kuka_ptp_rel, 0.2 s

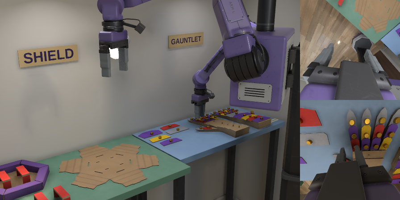R joints 116 61 16 99 -70 -45 57, 420 -430 61, 1 0 -100, -33 -94 0, 30. L joints 162 -15 -35 102 49 -86 -14, 444 382 468, 0 0 -100, 0 -100 0, 94. Torso joints 832. Base. Camera -135 1314 687, 42 -86 -28, -90 -44 -2

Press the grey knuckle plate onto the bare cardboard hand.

R: PTP_REL {A1 -2.63, A2 -6.37, A3 3.18, A4 -1.18, A5 2.66, A6 0.57, A7 5.38}
L: PTP_REL {A1 0.00, A2 -0.09, A3 0.06, A4 0.08, A5 0.02, A6 0.08, A7 0.01}
